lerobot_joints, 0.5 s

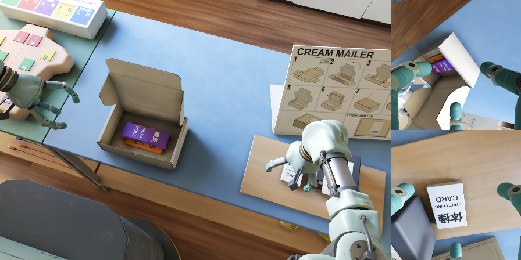R joints 73 62 -92 77 110 -84 -7, 493 -483 64, 0 0 -100, 67 74 0, 120, tips 0 -68 147, 59 34 147, -59 34 147. L joints 77 62 -91 116 115 -61 -31, 431 180 164, 6 -57 -82, 9 82 -56, 73, tips 0 45 147, 39 -22 147, -39 -22 147. Torso joints 348. Base. Camera 166 -278 921, 39 11 -92, 29 -96 1
{"right_j1.pos": 73.1, "right_j2.pos": 62.1, "right_j3.pos": -92.4, "right_j4.pos": 77.1, "right_j5.pos": 110.5, "right_j6.pos": -84.4, "right_j7.pos": -7.4, "right_grip.pos": 84, "right_thumb_x.pos": 0.0, "right_thumb_y.pos": -68.1, "right_thumb_z.pos": 146.6, "right_index_x.pos": 58.7, "right_index_y.pos": 33.7, "right_index_z.pos": 147.0, "right_middle_x.pos": -58.6, "right_middle_y.pos": 33.6, "right_middle_z.pos": 146.6, "left_j1.pos": 77.1, "left_j2.pos": 61.9, "left_j3.pos": -91.2, "left_j4.pos": 116.5, "left_j5.pos": 115.4, "left_j6.pos": -60.5, "left_j7.pos": -31.0, "left_grip.pos": 52, "left_thumb_x.pos": 0.0, "left_thumb_y.pos": 44.8, "left_thumb_z.pos": 146.9, "left_index_x.pos": 38.5, "left_index_y.pos": -22.2, "left_index_z.pos": 146.8, "left_middle_x.pos": -38.5, "left_middle_y.pos": -22.5, "left_middle_z.pos": 146.5, "t1.pos": 347.6, "forward.pos": 0.0, "left.pos": 0.0, "turn_left.pos": 0.0}

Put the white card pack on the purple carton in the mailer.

{"right_j1.pos": 72.8, "right_j2.pos": 61.9, "right_j3.pos": -92.4, "right_j4.pos": 76.5, "right_j5.pos": 110.3, "right_j6.pos": -84.0, "right_j7.pos": -7.5, "right_grip.pos": 84, "right_thumb_x.pos": 0.0, "right_thumb_y.pos": -67.5, "right_thumb_z.pos": 146.5, "right_index_x.pos": 59.1, "right_index_y.pos": 33.8, "right_index_z.pos": 147.0, "right_middle_x.pos": -58.9, "right_middle_y.pos": 33.7, "right_middle_z.pos": 146.6, "left_j1.pos": 77.1, "left_j2.pos": 61.9, "left_j3.pos": -91.2, "left_j4.pos": 116.5, "left_j5.pos": 115.4, "left_j6.pos": -60.5, "left_j7.pos": -31.0, "left_grip.pos": 52, "left_thumb_x.pos": 0.0, "left_thumb_y.pos": 45.2, "left_thumb_z.pos": 147.0, "left_index_x.pos": 38.8, "left_index_y.pos": -22.5, "left_index_z.pos": 146.8, "left_middle_x.pos": -38.8, "left_middle_y.pos": -22.4, "left_middle_z.pos": 146.7, "t1.pos": 347.7, "forward.pos": 0.1, "left.pos": -0.1, "turn_left.pos": 0.0}
